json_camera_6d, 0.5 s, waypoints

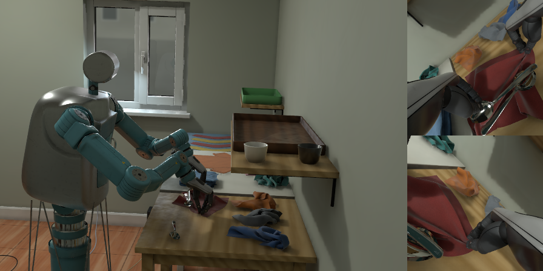R -4 293 1970, -4 98 21, 100 5 -5, 0, tips 15 38 125, 22 47 125, 5 47 126. L -40 224 2159, -18 97 16, -98 -19 3, 0, tips 14 -41 124, 21 -53 125, 4 -53 125. Base. Camera 710, 4 -98 -21
{"right": {"position": [-0.004, 0.293, 1.970], "rotation": [0.058, -0.204, 0.977, 0.998, 0.049, -0.049], "gripper": 0.000, "thumb": [0.015, 0.038, 0.125], "index": [0.022, 0.047, 0.125], "middle": [0.005, 0.047, 0.126]}, "left": {"position": [-0.040, 0.224, 2.159], "rotation": [-0.058, 0.149, -0.987, -0.982, -0.186, 0.029], "gripper": 0.000, "thumb": [0.014, -0.041, 0.124], "index": [0.021, -0.053, 0.125], "middle": [0.004, -0.053, 0.125]}, "base": [0.000, 0.000, 0.000]}

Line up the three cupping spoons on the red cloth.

{"right": {"position": [-0.011, 0.298, 1.941], "rotation": [0.057, -0.203, 0.977, 0.998, 0.040, -0.050], "gripper": 0.000, "thumb": [0.019, 0.066, 0.112], "index": [0.019, 0.031, 0.117], "middle": [0.005, 0.038, 0.121]}, "left": {"position": [-0.045, 0.235, 2.131], "rotation": [-0.058, 0.149, -0.987, -0.982, -0.185, 0.030], "gripper": 0.000, "thumb": [0.016, -0.056, 0.118], "index": [0.020, -0.041, 0.120], "middle": [0.004, -0.049, 0.123]}, "base": [0.000, 0.000, 0.000]}
